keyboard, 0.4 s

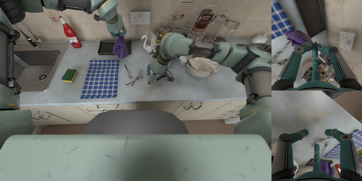R 99 481 360, -18 98 5, -98 -18 0, 54, tips 0 -35 147, 30 17 147, -30 18 147. L -100 350 600, 6 81 59, -27 -55 79, 1, tips 0 4 146, 9 -5 147, -6 -9 143. Base. Head 0 60. Camera 1485, 0 87 50, 100 0 0

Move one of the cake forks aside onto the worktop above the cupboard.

L> z43
